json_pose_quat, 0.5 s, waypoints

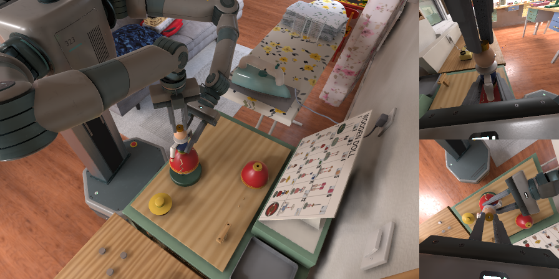R 516 -99 1064, 0 0 -100, 76 65 0, 23. L 515 -99 955, -15 -86 -49, -98 17 0, 38. Base. Camera 802 -530 1664, -24 56 -80, 92 40 1
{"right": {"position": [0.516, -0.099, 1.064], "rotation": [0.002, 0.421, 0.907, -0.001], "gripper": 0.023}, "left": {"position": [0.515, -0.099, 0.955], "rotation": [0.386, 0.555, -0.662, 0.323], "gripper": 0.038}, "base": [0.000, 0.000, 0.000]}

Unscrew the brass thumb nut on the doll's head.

{"right": {"position": [0.515, -0.099, 1.065], "rotation": [-0.001, -0.224, 0.975, -0.002], "gripper": 0.014}, "left": {"position": [0.515, -0.099, 0.951], "rotation": [0.383, 0.556, -0.664, 0.321], "gripper": 0.029}}
